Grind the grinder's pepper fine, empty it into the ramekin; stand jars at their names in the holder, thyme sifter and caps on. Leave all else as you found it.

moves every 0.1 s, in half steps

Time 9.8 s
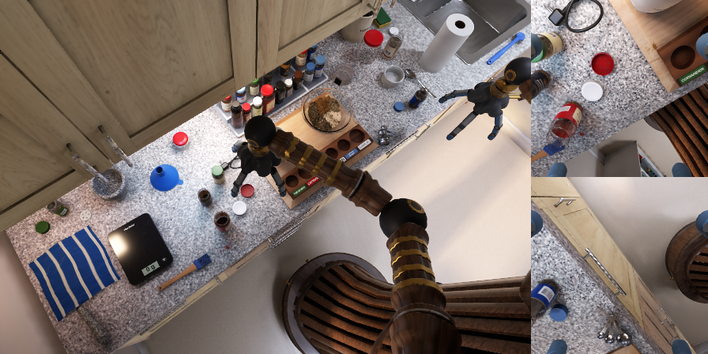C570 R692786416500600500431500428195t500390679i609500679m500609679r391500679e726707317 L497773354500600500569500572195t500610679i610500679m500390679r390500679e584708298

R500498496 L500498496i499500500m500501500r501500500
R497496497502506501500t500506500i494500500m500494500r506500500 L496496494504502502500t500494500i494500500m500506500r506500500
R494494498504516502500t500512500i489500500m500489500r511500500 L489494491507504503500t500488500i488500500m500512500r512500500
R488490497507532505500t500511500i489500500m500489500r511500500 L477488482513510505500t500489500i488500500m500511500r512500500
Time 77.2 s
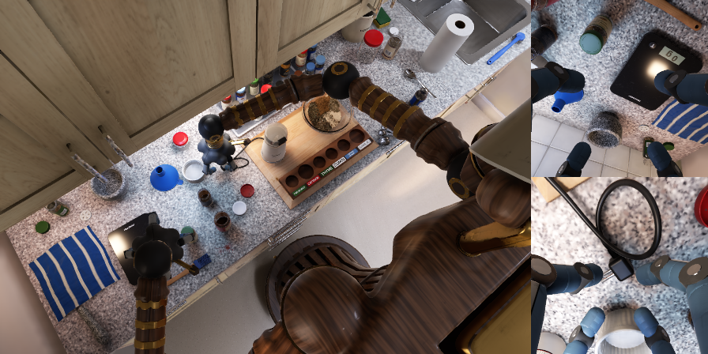C570 R460816379500600500442500418054t500463679i537500679m500537678r463500679e557718405 L425765293480594527525532408103t500561679i561500679m500438679r439500679e451721172

hold
hold
Lt500502501i505500501m500498501r495500501
Lt500514503i520500502m500486503r480500502
Lt500527503i552500497m500469503r449500497
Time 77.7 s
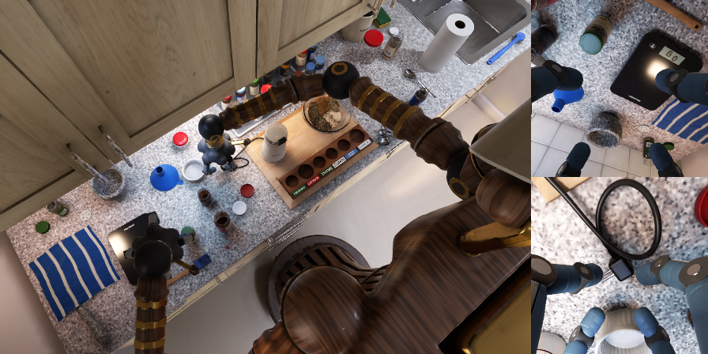C570 R460816379500600500442500418054t500463679i537500679m500537678r463500679e557718405 L425765293480594527525532408112t500566680i568500680m500434680r432500680e451720172

Lt500538500i569500484m500462500r431500484
Lt500534497i553500483m500467497r447500483
Lt500520497i528500486r471500486
Lt500508498i513500492m500491498r487500492
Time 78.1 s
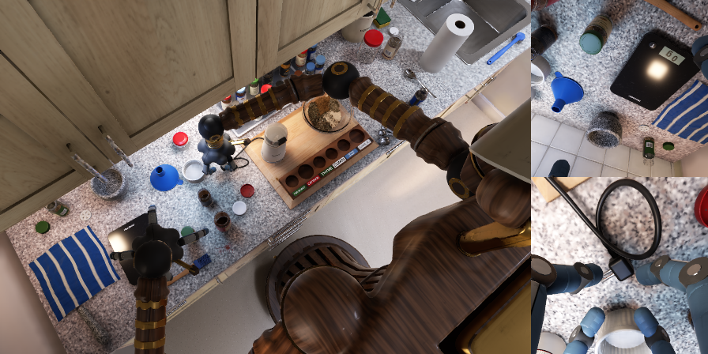C570 R460816379500600500442500418054t500463679i537500679m500537678r463500679e557718405 L425765293480594527525532408195t500608680i635500666m500393680r365500666e451720172

Li509500493r490500492
Li508500494r493500494
hold
R504500500 Lt500491500m500505500
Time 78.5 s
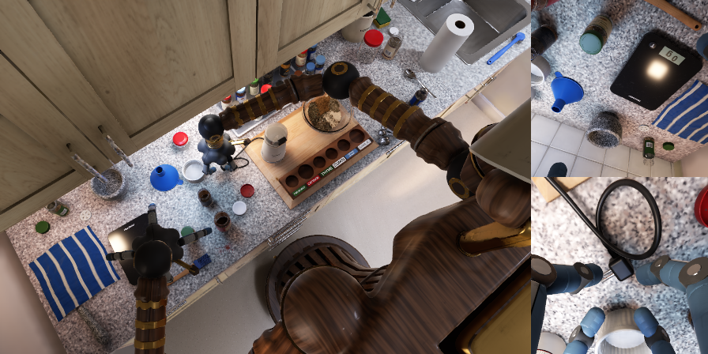C570 R460816379500600500442500418054t500463679i537500679m500537678r463500679e557718405 L425765293480594527525532408195t500610679i643500660m500390679r358500661e451720172

R504506500500498500500 Lt500487500m500511500
R504516500500496500500 Lt500489500m500511500
R504526500500494500500 Lt500492499m500510499
R504530500 Lt500495500m500510500
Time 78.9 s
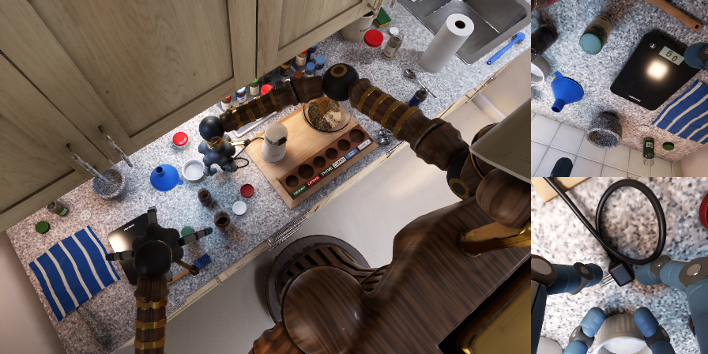C570 R460819379500600500444500417054t500463679i537500679m500537678r463500679e557720404 L425765293480594527525532408175t500597679i644500659m500402679r357500660e451720172

R504528500500498500500 Lt500495500m500511500
R504524500500498500500 Lt500494500m500511500
R504522500500496500500e494510489 Lt500493500m500511500
R504516500501490503500i496499500m500496500r504500500e494504493 Lt500493500m500511500
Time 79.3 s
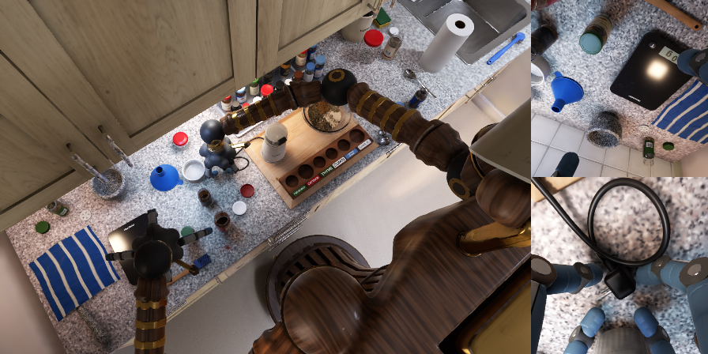C570 R460826379501600500446500416054t500463679i537501679m500537678r463500679e557723402 L425765293480594527525532408151t500588679i644500659m500417679r357500660e451720172

R507510499501484503500t500505499i492499498m500494498r507500498e501502498 Lt500493500m500511500
R511504500500478500500t500512496i483499493m500484494r517500493 Lt500493500m500511500
R513500499500472500500t500503500i499499500m500499500r501500500 Lt500492500m500511500
R513498499500470500500t500503499i495499498m500496499r504500499 Lt500492500m500512500
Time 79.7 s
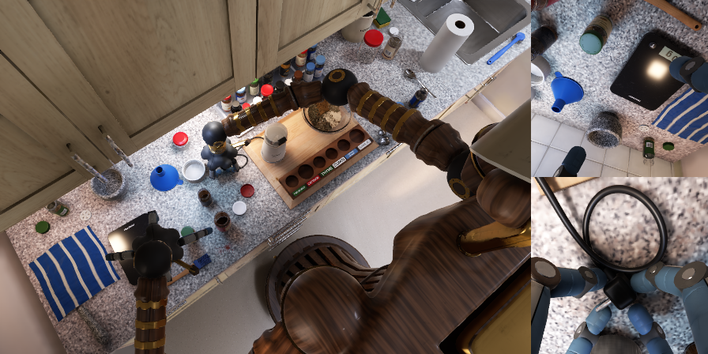C570 R462827379500600500461500408037t500469677i528502676m500526675r474500675e558723403 L425765293480594527525532408129t500579679i644500659m500430679r357500660e451720172

R515498500500472500500t500508497i487498495m500490496r510500496 Lt500492500m500512500
R513498501500478500500t500512494i481498491m500483492r518500492 Lt500492500m500512500
R508498501499484502500t500510496i485498494m500488495r513500495e499494502 Lt500489500m500512500
R506498501499490502500t500506498i492496497m500498500r503499499 Lt500488500m500513500
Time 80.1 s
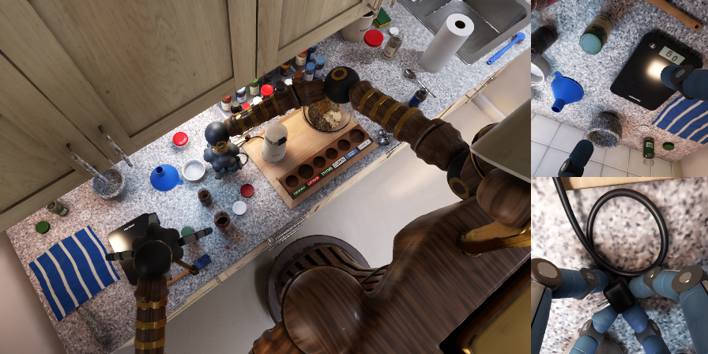C570 R463827379500600500477500403027t500471676i523504675m500518672r483502672e559722404 L425765293480594527525532408103t500567679i644500659m500445679r357500660e451720172

R504498500500496500500t500503499i496496499m500503502r497498502 Lt500488500m500513500
Rt500502500i498496500m500504503r495498503 Lt500488500m500513500
Rt500501500i499496500m500506503r494498503 Lt500488500m500513500
Rt500506498i492496497m500497499r503499499 Lt500487500m500506500
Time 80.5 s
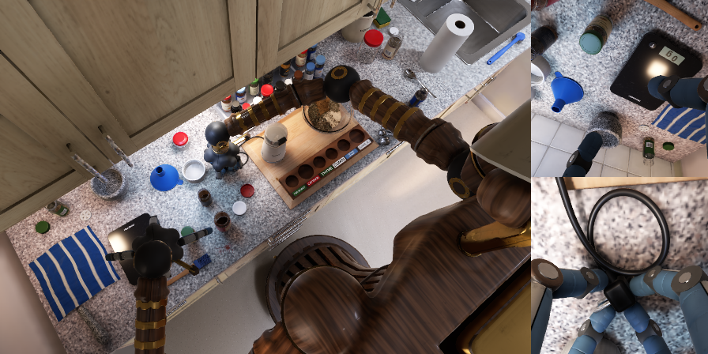C570 R464827379500600500479500402031t500471677i525504676m500522675r478501675e559722405 L425765293480594527525532408072t500551679i644500659m500460680r357500660e451720172

Rt500513494i482496491m500486493r514499493 Lt500488500m500506499
Rt500518491i476496487m500480488r520499488 Lt500487500
Rm501483490r518499489 Lt500498499m500507498
Lt500493496i499500501m500514494r500501500
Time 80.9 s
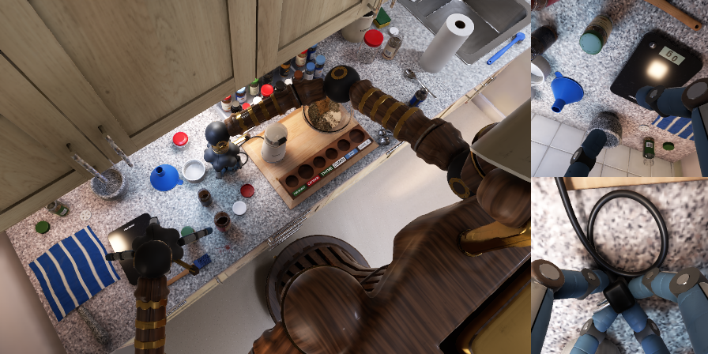C570 R464827379500600500479500402026t500472677i522504676m499518673r483502673e559722405 L425765293480594527525532408051t500537679i644500659m500466678r357500660e451720172

Rr516498490 Lt500499500i502500498m500501500r497500497
Ri478496487 Lt500492498i500500499m500506497r499500499
Lt500487496i497500503m500513494r502500501
Lt500501501i503500497m500494502r496500496
